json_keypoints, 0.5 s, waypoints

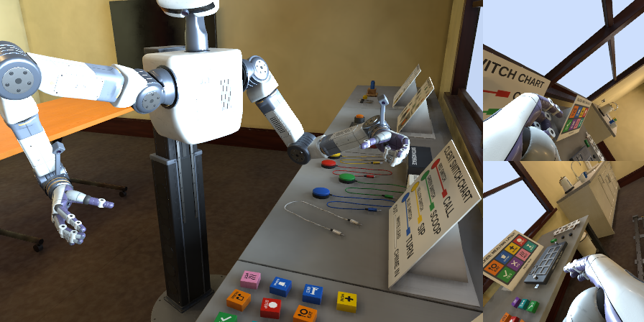R 208 -468 195, 81 50 -31, 52 -86 -5, 96, tips 15 -12 123, 21 106 124, 4 106 125, -13 107 122, -28 104 102. L 621 122 297, 1 -100 -2, -100 -1 2, 56, tips 15 2 124, 16 -95 125, 6 -44 74, -10 -40 66, -21 -39 60. Base. Camera 1021 -786 620, -66 66 -35, 71 70 -3
{"right": {"points": [111.7, -528.2, 232.4, 178.5, -418.2, 197.4, 238.2, -517.5, 191.9], "thumb": [14.9, -12.0, 123.1], "index": [21.1, 105.6, 124.2], "middle": [3.9, 106.3, 125.3], "ring": [-12.6, 106.7, 121.6], "little": [-28.1, 104.4, 102.2]}, "left": {"points": [619.4, 242.4, 299.2, 582.4, 122.0, 297.4, 658.8, 122.9, 295.7], "thumb": [15.2, 2.2, 124.3], "index": [15.6, -94.7, 125.1], "middle": [6.2, -43.8, 74.4], "ring": [-10.1, -40.0, 66.5], "little": [-21.5, -38.9, 59.8]}, "base": [0.0, 0.0, 0.000]}

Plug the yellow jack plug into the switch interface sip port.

{"right": {"points": [110.9, -527.4, 232.9, 177.7, -417.5, 197.9, 237.5, -516.8, 192.5]}, "left": {"points": [524.3, 332.8, 284.6, 539.6, 212.2, 272.5, 582.4, 227.3, 264.1], "thumb": [16.6, -18.8, 106.7], "index": [17.4, -70.2, 107.5], "middle": [6.3, -43.6, 74.9], "ring": [-10.4, -40.0, 67.0], "little": [-21.2, -38.9, 59.4]}, "base": [0.1, 0.1, 0.000]}
